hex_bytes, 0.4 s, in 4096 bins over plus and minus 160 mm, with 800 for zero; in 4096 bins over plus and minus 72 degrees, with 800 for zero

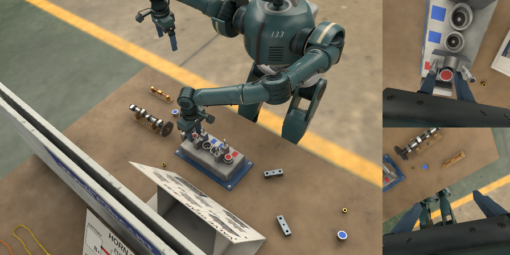R -214 828 1173, 0 100 0, -51 0 86, 110. L -135 1052 850, -1 100 0, -67 -1 -74, 36. Base. Camera 1141, -11 76 64, 99 14 0

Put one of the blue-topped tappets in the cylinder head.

8008008008008008000008797FB50B7FE7FF7E493E800800800
